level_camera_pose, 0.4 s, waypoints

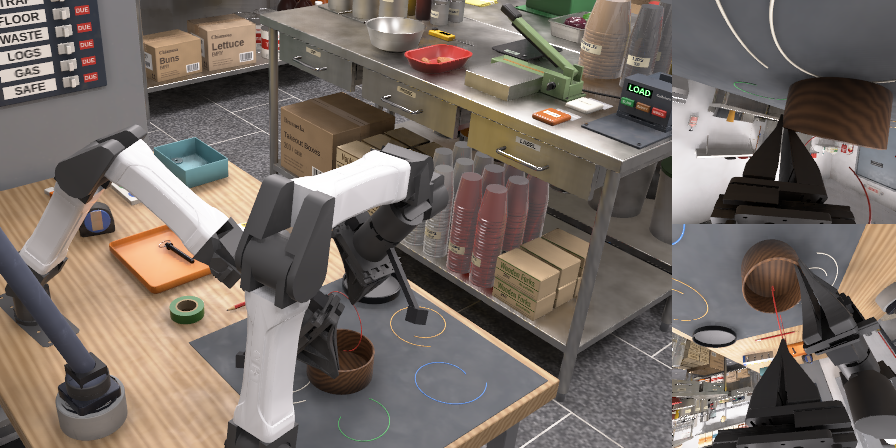R 53 697 983, -45 82 34, -72 -11 -68, 0. L 21 807 939, 77 59 -25, 28 4 96, 4. Camera 1715, 2 50 87, 100 -3 0
R513674496455582534428489432000 L505702485577559475528504596004

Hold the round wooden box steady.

R515689498449584518429471436000 L505702485577559475528504596000
